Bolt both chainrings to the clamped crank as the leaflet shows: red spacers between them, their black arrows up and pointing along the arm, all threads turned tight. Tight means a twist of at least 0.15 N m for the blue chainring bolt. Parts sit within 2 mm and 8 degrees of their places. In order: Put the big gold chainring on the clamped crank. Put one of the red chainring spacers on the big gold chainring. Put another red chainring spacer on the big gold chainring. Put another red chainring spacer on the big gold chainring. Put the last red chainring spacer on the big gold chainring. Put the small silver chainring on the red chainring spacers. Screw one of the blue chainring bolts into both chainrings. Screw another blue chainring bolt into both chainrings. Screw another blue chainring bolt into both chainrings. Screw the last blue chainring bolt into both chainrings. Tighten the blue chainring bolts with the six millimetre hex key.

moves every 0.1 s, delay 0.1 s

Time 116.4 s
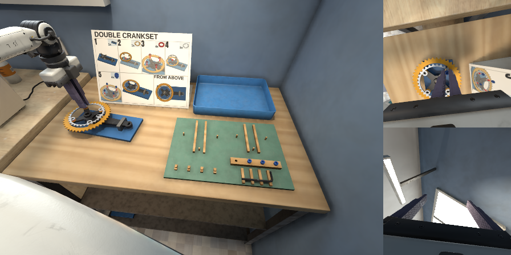C548 R535371306459468585515590541128e560465227 L394613381501600500522500597010e392538307 E522548

L500501501501551500500
L500501502501551500500e499497499
L500501502501551500500
L500501502501551500500
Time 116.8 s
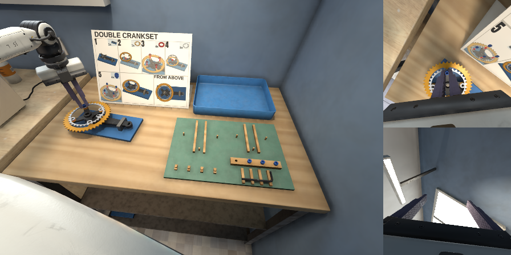C548 R535371306459468585515590541128e560465227 L394613381500600499585500553010e392538307 E522548

L500501502501551500500
L501501502501551500500
L501501502500551500500
L501501502500551500500
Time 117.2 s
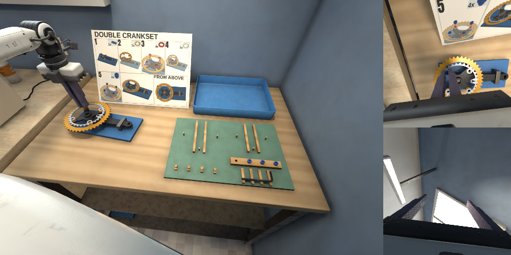C548 R535371306459468585515590541128e560465227 L394613381500600500597500477010e391539306 E522548

L502501502500551500500
L502501502500551499500
L502501502500551499500
L503501502500552499500e500497500
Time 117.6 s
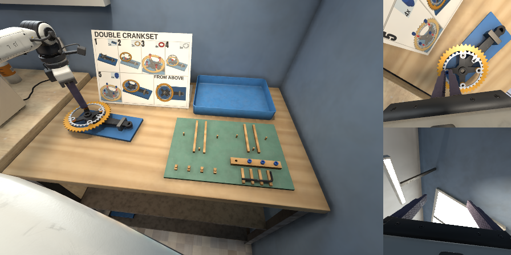C548 R535371306459468585515590541128e560465227 L393613381500600500553500415010e392539306 E522548

L503501501500552499500
L503501501500551499500
L503501501500551499500
L503501500500551500500
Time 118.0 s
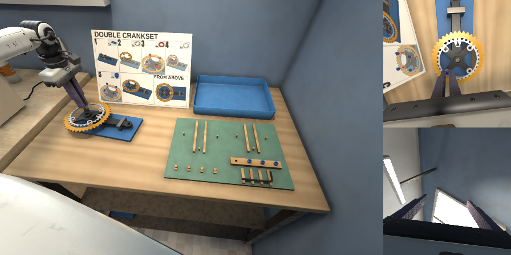C548 R535371306459468585515590541128e560465227 L393613381500600500477500403010e392539306 E522548

L503501500500551500500
L503501500499552499500
L502501500499548499510
L502501499500529500509
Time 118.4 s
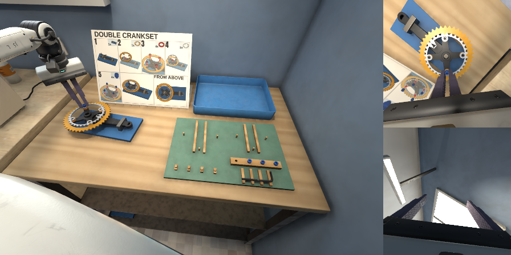C548 R535371306459468585515590541128e560465227 L393613381500600500415500448010e392539306 E522548

L502501499500510500500
hold
L501501500500496500500
L500500500500477500500
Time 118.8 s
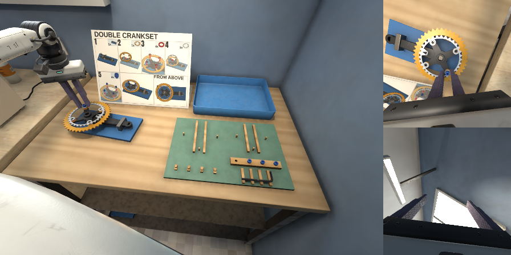C548 R535371306459468585515590541128e560465226 L394613381500600500404500472020e391539306 E522548

L499500500500458499500
L500500500500450499500e501496501
L500500500500449500500
L500499501500449500500
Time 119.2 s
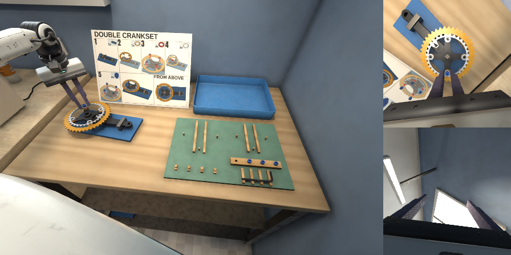C548 R535371306459468585515590541128e560465226 L394614381500600500432500427019e391539306 E522548

L500500500500449500500
L500500500500449500500
L500500500500449500500
L500500500500449500500
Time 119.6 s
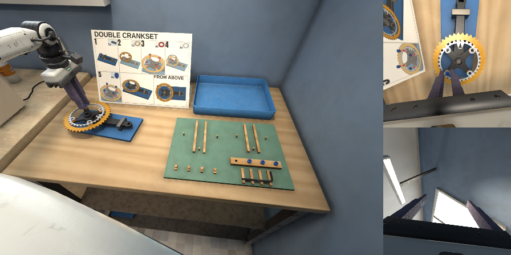C548 R535371306459468585515590541128e560465226 L394613381500600500504500400019e392539306 E522548

L500500500500449500500
L500500500500449500500
L500500500500449500500
L500500500501449500500e499496499
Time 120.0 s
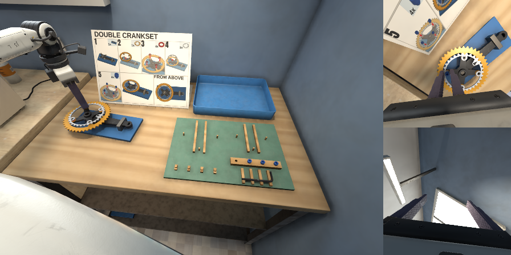C548 R535371306459468585515590541128e560465226 L394613381500600500573500432019e392539307 E522548

L500500500501449500500
L500500500500449500500
L500500500500452500500
L500500500500471500500
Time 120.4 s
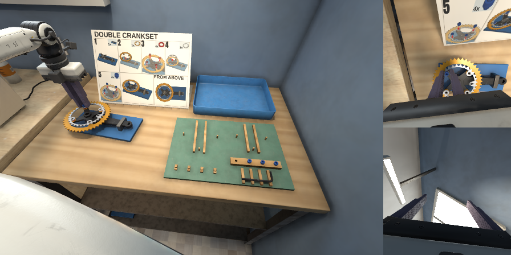C548 R535371306459468585515590541128e560465227 L394613381500600500600500504019e392538307 E522548

L500500500500490500500
hold
L500500500500501500481
hold
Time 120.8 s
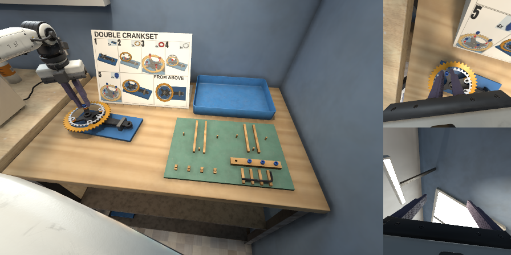C548 R535371306459468585515590541128e560465226 L394613381500600500595500531019e392538306 E522548

hold
hold
hold
hold
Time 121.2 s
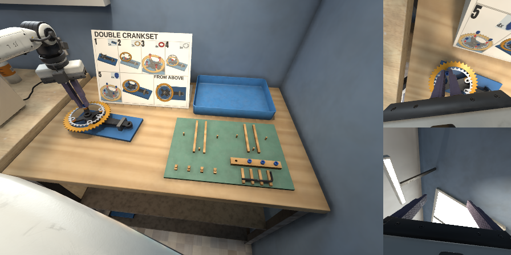C548 R535371306459468585515590541128e560465226 L394613381500600500595500530011e392538306 E522548

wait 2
L501500501500522500500
L501500501500543500500
L501500501500550500500
L501500500500552500500
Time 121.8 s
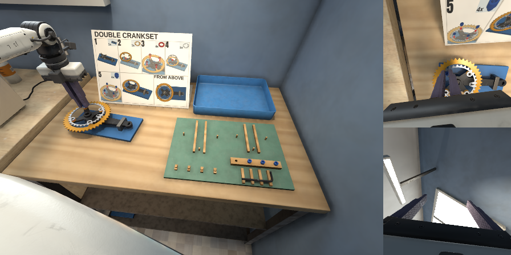C548 R535371306459468585515590541128e560465227 L394613381500600500599500489011e392539306 E522548

L501500500500552500500
L501500500500552500500
L501500500500552499500
L501500500500552500500e501497501
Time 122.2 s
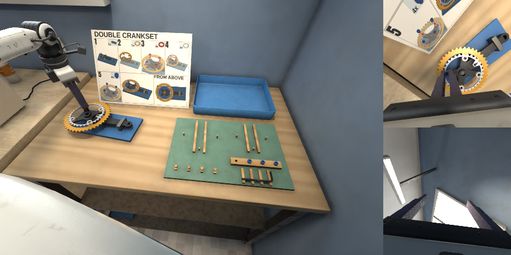C548 R535371306459468585515590541128e560465226 L394613381500600500569500428012e391539306 E522548

L500500500500552500500
L500500500500548500510
L499500500500530500500
hold
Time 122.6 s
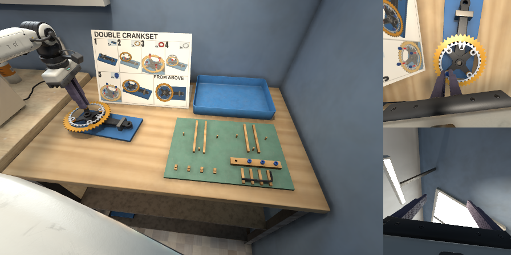C548 R535371306459468585515590541128e560465226 L394614381500600500494500400011e391539306 E522548

hold
hold
hold
L501489500
L503479499
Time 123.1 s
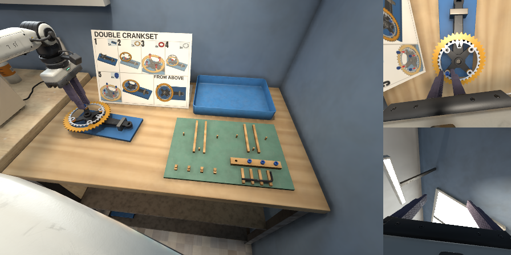C548 R535371306459468585515590541128e560465226 L394613381500600500491500400022e391539306 E522548

L515475494500496500500
L529478488500491500500
L540487484499487500500
L547495482499486500500
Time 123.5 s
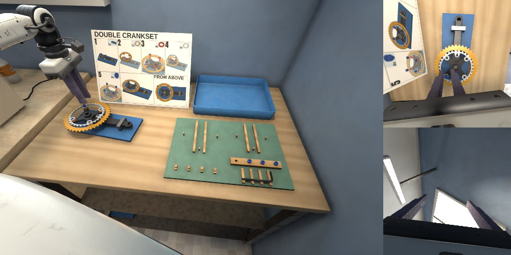C548 R535371306459468585515590541128e560465226 L403603378500600501500501400022e389536304 E522548

L550500481500485500500
L550501481500485499500
L550501481499485499500e505496505
L551500481499485499500
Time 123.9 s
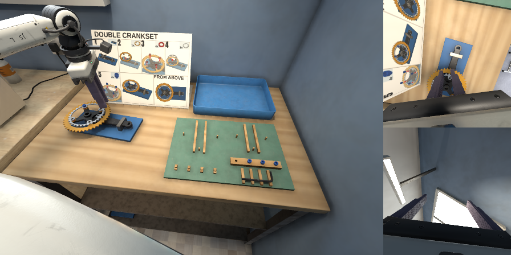C548 R535371306459468585515590541128e560465227 L425603369500600501523501403022e388536303 E522548

L551500480499485499500
L550501480499485499500
L549500481500485499500
L550500481500485499500
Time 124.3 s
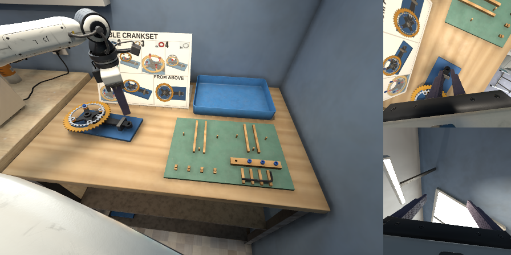C548 R535371306459468585515590541128e560465226 L445603361500600500542500409022e393535307 E522548

L550500481500484499500e521494517
L550500481500484499500
L550499481500485499500
L550500481499485500500
